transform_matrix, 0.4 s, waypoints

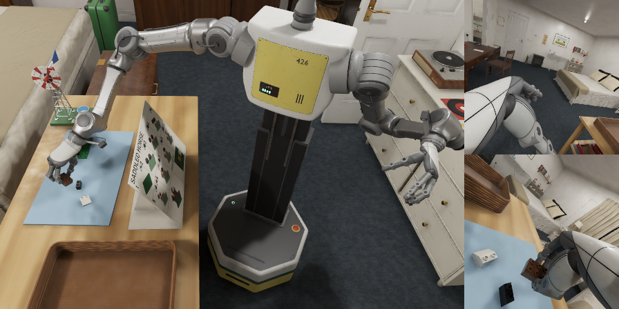R 528 -664 84, 22 -20 -96, 96 -14 25, 25, tips 15 28 134, 26 69 135, 7 70 135, -11 44 63. L 247 405 359, 50 -63 -59, -81 -59 -6, 104, tips 9 10 133, 25 -112 135, 6 -113 135, -11 -113 131. Camera 1012 177 1066, -65 -24 -72, -41 91 7
right matrix: 0.180 0.960 0.216 0.528 0.970 -0.136 -0.203 -0.664 -0.165 0.246 -0.955 0.084; gripper: 0.025; thumb: 0.015 0.028 0.134; index: 0.026 0.069 0.135; middle: 0.007 0.070 0.135; ring: -0.011 0.044 0.063
left matrix: 0.308 -0.807 0.504 0.247 -0.508 -0.588 -0.629 0.405 0.804 -0.062 -0.591 0.359; gripper: 0.104; thumb: 0.009 0.010 0.133; index: 0.025 -0.112 0.135; middle: 0.006 -0.113 0.135; ring: -0.011 -0.113 0.131

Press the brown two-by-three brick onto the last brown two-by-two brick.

right matrix: 0.546 0.798 0.255 0.459 0.829 -0.469 -0.305 -0.711 -0.124 0.378 -0.917 0.109; gripper: 0.011; thumb: 0.019 0.062 0.121; index: 0.023 0.051 0.129; middle: 0.006 0.054 0.128; ring: -0.011 0.046 0.060
left matrix: 0.309 -0.806 0.505 0.248 -0.508 -0.588 -0.629 0.405 0.804 -0.063 -0.591 0.359
